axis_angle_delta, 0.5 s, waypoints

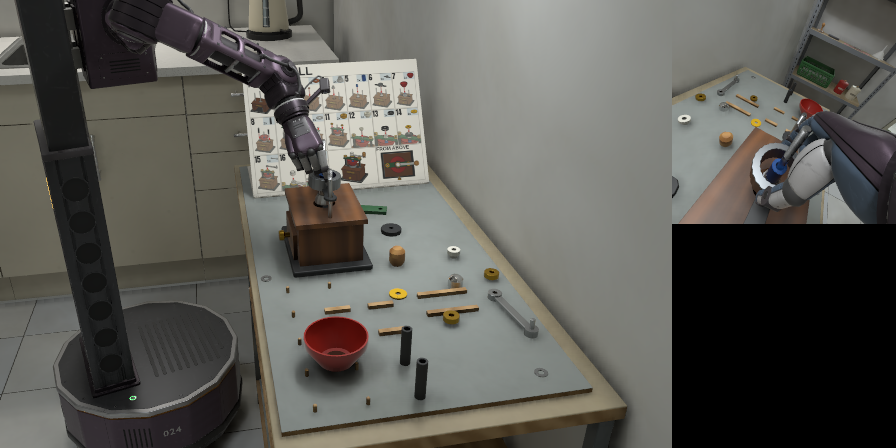R 300 -596 172, 32 -9 -94, -26 -97 0, 38, tips 14 3 105, 13 69 105, 5 38 52, -9 36 47, -19 35 42. Base. Camera -170 -1617 656, 39 80 -46, 90 -44 0

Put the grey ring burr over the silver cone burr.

position: 0.0 0.0 -3.6; rotation: -0.57 -0.40 -0.72 0.1; gripper: 2.3; thumb: 0.2 2.2 -0.2; index: 0.2 -2.2 -0.4; middle: 0.0 0.0 0.0; ring: 0.0 0.0 0.0; little: 0.0 0.0 0.0
base: 0.0 0.0 0.0
